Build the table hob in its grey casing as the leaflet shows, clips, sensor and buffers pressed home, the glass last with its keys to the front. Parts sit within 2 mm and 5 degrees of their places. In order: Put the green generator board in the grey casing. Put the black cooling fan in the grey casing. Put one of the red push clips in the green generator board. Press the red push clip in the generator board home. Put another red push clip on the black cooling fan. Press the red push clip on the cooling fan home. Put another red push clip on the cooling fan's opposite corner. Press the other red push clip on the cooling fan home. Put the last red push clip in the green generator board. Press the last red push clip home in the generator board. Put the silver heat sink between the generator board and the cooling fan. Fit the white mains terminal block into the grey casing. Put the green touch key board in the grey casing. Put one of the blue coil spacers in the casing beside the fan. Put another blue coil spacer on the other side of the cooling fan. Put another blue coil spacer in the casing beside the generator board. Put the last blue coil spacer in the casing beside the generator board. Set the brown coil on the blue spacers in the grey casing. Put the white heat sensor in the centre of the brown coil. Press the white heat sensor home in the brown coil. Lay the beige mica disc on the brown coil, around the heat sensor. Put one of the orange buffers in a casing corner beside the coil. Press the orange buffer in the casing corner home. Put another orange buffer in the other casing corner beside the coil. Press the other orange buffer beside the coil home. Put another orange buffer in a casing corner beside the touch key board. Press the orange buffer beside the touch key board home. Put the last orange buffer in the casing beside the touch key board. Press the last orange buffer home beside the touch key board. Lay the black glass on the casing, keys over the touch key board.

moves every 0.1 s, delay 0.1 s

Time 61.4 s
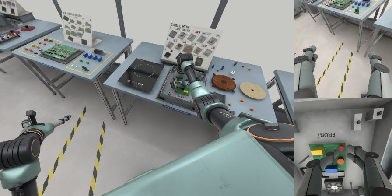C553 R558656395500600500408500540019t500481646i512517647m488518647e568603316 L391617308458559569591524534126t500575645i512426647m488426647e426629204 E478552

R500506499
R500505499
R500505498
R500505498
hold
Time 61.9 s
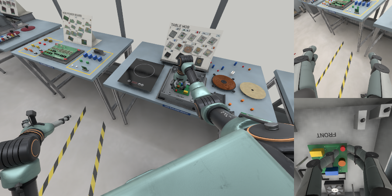C553 R559659395500600500408500539019t500481646i512517647m488518647e568604316 L391617308458559569591524534126t500575645i512426647m488426647e426629204 E478552

R500500499
hold
hold
Rt500505500i500495500m500495500
Rt500506500i500494500
Rm500494500
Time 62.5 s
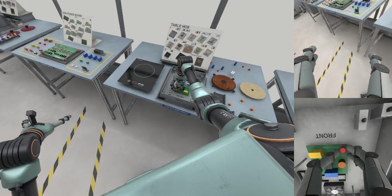C553 R559660395500600500408500539013t500485646i512514647m488515647e568604316 L391617308458559569591524534126t500575645i512426647m488426647e426629204 E478552

Rt500506500i500494500m500494500
Rt500506500i500494500m500494500
Rt500501499i500499499m500494499
Rt500500499m500494500
Rt500505498i500494498m500498499
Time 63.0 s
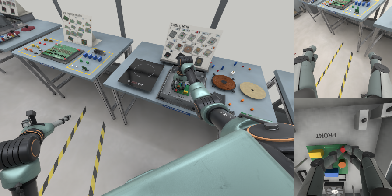C553 R559660395500600500408500540005t500487646i512512647m488507647e568604316 L391617308458559569591524534126t500575645i512426647m488426647e426629204 E478552

hold
Ri500494499
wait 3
R499497499
R499496499
R500496499
hold
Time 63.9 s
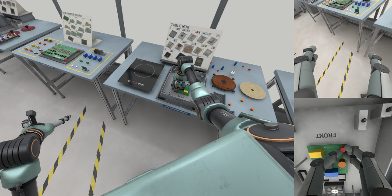C553 R558659395500600500408500539004t500488646i512512648m488506646e568604316 L391617308458559569591524534126t500575645i512426647m488426647e426629204 E478552

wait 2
Rt500502499i500497499
Rt500499500i500499500
Rt500498500i500501500m500502500
Rt500497500i500503500m500503500
Rt500496499i500504499m500505500
Rt500495499i500506499m500508500
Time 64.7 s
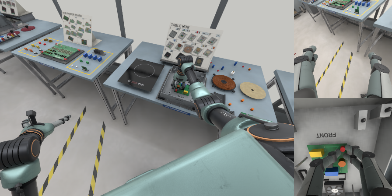C553 R559659395500600500408500539008t500486646i512514648m488508646e568604316 L391617308458559569591524534126t500575645i512426647m488426647e426629204 E478552

Ri500504499
Rt500498500i500502499m500506501
Ri500500499
Rt500501500
R500494499i500499500
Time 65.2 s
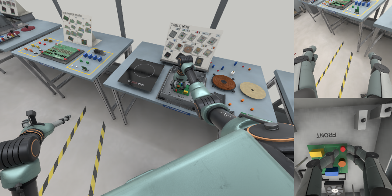C553 R559659395500600500408500540018t500482646i512517647m488516647e568604316 L391617308458559569591524534126t500575645i512426647m488426647e426629204 E478552

R500486499
R500476498
R502469496
R507471493
R514479487
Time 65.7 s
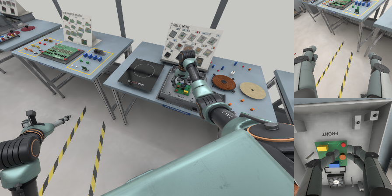C553 R560647394500600500408500539017t500482646i512517647m488516647e571603316 L391617308458559569591524534126t500575645i512426647m488426647e427629204 E478552

R517489484
R516495485
R511498489
hold
R500499498
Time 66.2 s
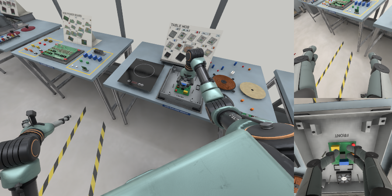C553 R566645388500600500408500540017t500482646i512517647m488516647e579604312 L391617308458559569591524534126t500575645i512426647m488426647e426629204 E478552

hold
hold
B501498500
B503494498
B506488496
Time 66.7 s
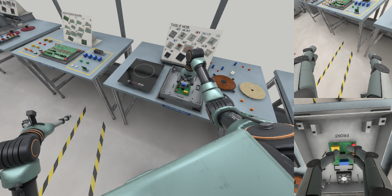C553 R566644388500600500408500540017t500482646i512517647m488516647e580604312 L391617308458559569591524534126t500575645i512426647m488426647e427629204 E478552

B510481494
B514474493
B517468491
B520462489
B522457487
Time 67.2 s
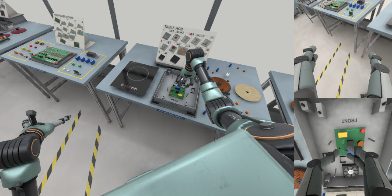C553 R566644388500600500408500539017t500482646i512517647m488516647e580604312 L391617309458559569591524534126t500575645i512426647m488426647e427629204 E478552

B525453486
B526449485
B528445484
B530443483
B532439482
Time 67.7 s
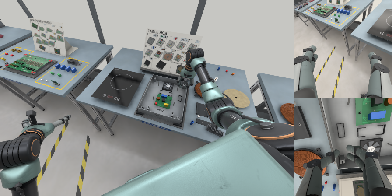C553 R566644388500600500408500540017t500482646i512517647m488516647e580604312 L391617309458559569591524534126t500575645i512426647m488426647e427629204 E478552

B532438482
B533435481
B532437481
B533436481
B532438482
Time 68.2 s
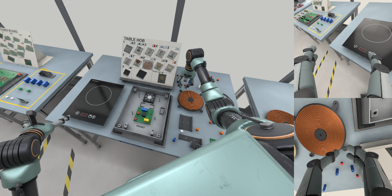C553 R566645388500600500408500540017t500482646i512517647m488516647e579604311 L391617308458559569591524534126t500575645i512426647m488426647e426629203 E478552

B532438482
B530442483
B529444484
B526449485
B524453486
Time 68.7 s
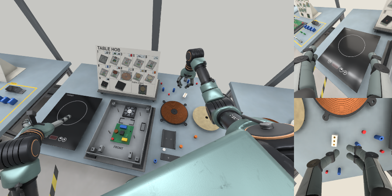C553 R566645388500600500408500539017t500482646i512517647m488516647e579604311 L391617308458559569591524534126t500575645i512426647m488426647e426629203 E478552

B522457487
B520461489
B517468491
B514474492
B511481494
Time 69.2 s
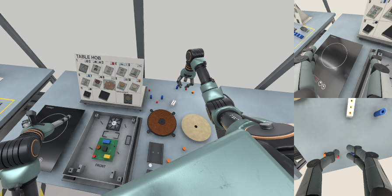C553 R566645387500600500408500540017t500482646i512517647m488516647e579604310 L391617308458559569591524534126t500575645i512426647m488426647e425629202 E478552

B507487496
B503494498
hold
hold
hold
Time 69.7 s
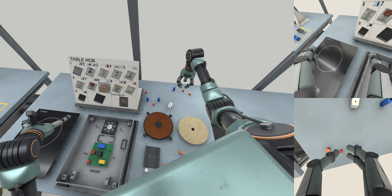C553 R566644388500600500408500539017t500482646i512517647m488516647e580604312 L391617308458559569591524534126t500575645i512426647m488426647e426629204 E478552

hold
hold
hold
hold
hold
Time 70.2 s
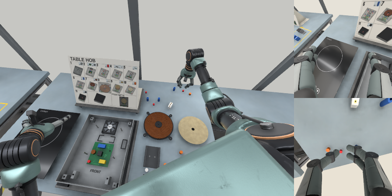C553 R566645388500600500408500539017t500482646i512517647m488516647e579604311 L391617308458559569591524534126t500575645i512426647m488426647e426629204 E478552

R505502504500513500500t500498500i500502500m500502500
R510507509500527500500
R511509512500533500500m500502500
R511509512501533500500
R512511512501533500500
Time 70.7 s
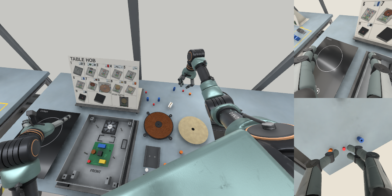C553 R571649393500600500434500575020t500481646i512518647m488518647e578601314 L391617308458559569591524534126t500575645i512426647m488426647e426629204 E478552

R511514510500531500500
R507517506500521500500
R503517502501510499500
R501510500501503499500
hold
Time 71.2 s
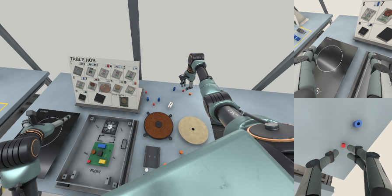C553 R574657396500600500462500592021t500480646i512519647m488518647e576600317 L391617308458559569591524534126t500575645i512426647m488426647e426629204 E478552

hold
R500499499500500500500
R500499499
R500503499
R500510499
R500514500
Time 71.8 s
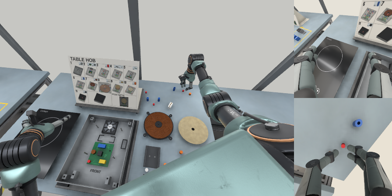C553 R574658397500600500462500592021t500480646i512519647m488518647e575600317 L391617308458559569591524534126t500575645i512426647m488426647e426629204 E478552

R500515500
R500511499
R500505499
hold
hold
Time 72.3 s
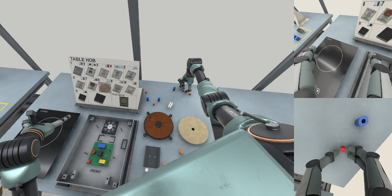C553 R574664397500600500462500592021t500480646i512519647m488518647e574599318 L391617308458559569591524534126t500575645i512426647m488426647e426629204 E478552

hold
hold
R500499498
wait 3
Rt500505500i500494500m500495500
hold
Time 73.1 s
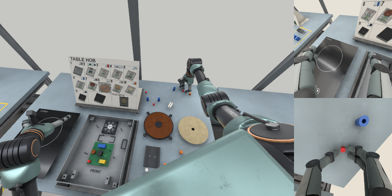C553 R574664397500600500462500592020t500481646i512518647m488518647e574600317 L391617308458559569591524534126t500575645i512426647m488426647e426629204 E478552

Rt500505500m500495500
Rt500505500i500494500m500494500
Rt500505500i500494500m500495500
Rt500505500i500494500m500494500
Rt500500499i500499499m500494499
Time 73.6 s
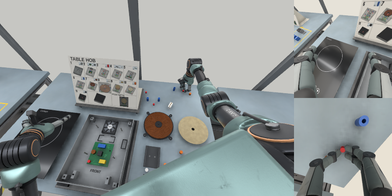C553 R574664397500600500462500592006t500487646i512511648m488510647e574600317 L391617308458559569591524534126t500575645i512426647m488426647e426629204 E478552

Rm500494500
Rt500505498i500494498m500499499
Rt500507498i500493498m500499499
R499493498
R499482498
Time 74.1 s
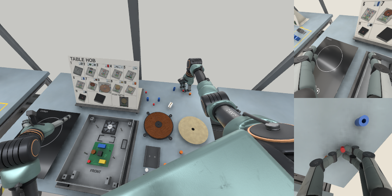C553 R574664397500600500462500592003t500489645i512512648m488505646e574600317 L391617308458559569591524534126t500575645i512426647m488426647e426629204 E478552

R500471494
R500464487
R501466475500501501500
R500476461
R499485454
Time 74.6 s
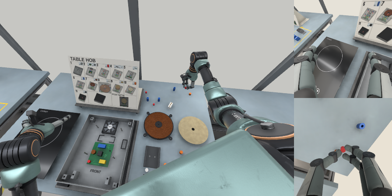C553 R574648387500600501463499593002t500489645i512512648m488505646e586604309 L391617308458559569591524534126t500575645i512426647m488426647e426629204 E478552

R499488456
R499491463499500500500
R499493471
R499495481
hold
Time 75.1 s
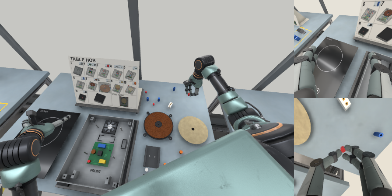C553 R574644370500600501462500593002t500489645i512512648m488505646e601603297 L391617308458559569591524534126t500575645i512426647m488426647e426629204 E478552

hold
hold
hold
hold
B497505505
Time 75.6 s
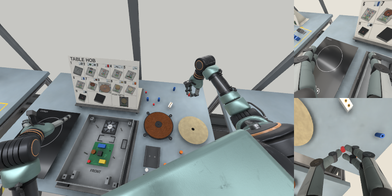C553 R574644369500600500462500593002t500489645i512512648m488505646e601603297 L391617308458559569591524534126t500575645i512426647m488426647e426629204 E478552

B492513513
B486522521
B481530529
R497496495 B476538537
B471544544
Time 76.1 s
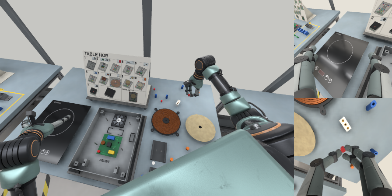C553 R573644369500600500462500593002t500489645i512512648m488505646e601603296 L391617308458559569591524534126t500575645i512426647m488426647e425629202 E478552

B468550550
B466553553
Rt500504499i500492497 B463555555
B462555556
B463555556
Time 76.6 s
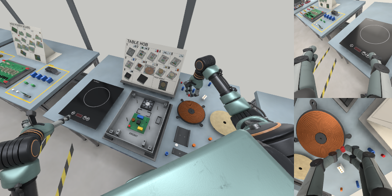C553 R574644369500600500462500593003t500489646i512512648m488505646e602603297 L391617308458559569591524534126t500575645i512426647m488426647e427629204 E478552

B464554555
B467550550
B470546546
B474540540
B479533534
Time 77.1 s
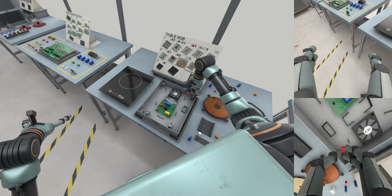C553 R574644370500600500463500593003t500489646i512512648m488505646e602603297 L391618309458559569591524534126t500575645i512426647m488426647e427629204 E478552

B484524525
B490516517
B495508508
hold
hold
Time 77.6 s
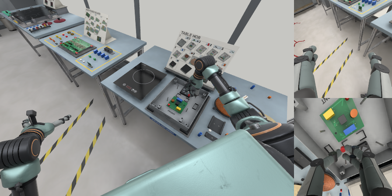C553 R574644370500600500463500593003t500489646i512512648m488505646e602603298 L391617309458559569591524534126t500575645i512426647m488426647e427629205 E478552

hold
hold
hold
hold
hold
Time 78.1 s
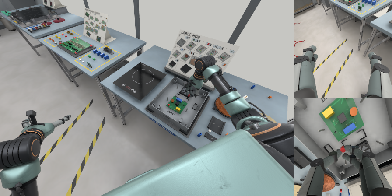C553 R574644369500600500462500593003t500489646i512512648m488505646e602603297 L391617308458559569591524534126t500575645i512426647m488426647e426629204 E478552

hold
hold
R497499508500510500500
R494498517500521500500
R492498522500527500500
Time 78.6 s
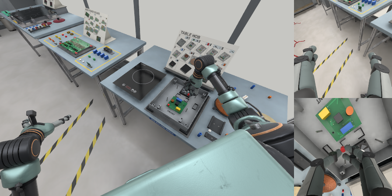C553 R572644373500600500477500597003t500489646i512512648m488505646e597604300 L391617308458559569591524534126t500575645i512426647m488426647e426629204 E478552

R491499525500530500500
R491501526500530500500
R491503525501530499500
R492510521501526499500
R495517515501519500500
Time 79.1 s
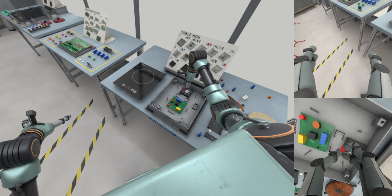C553 R568646387500600500530500595003t500489646i512512648m488505646e582605310 L391617308458559569591524534126t500575645i512426647m488426647e427629204 E478552

R497520508501511500500
R499517502
R500509499
R501502498
hold
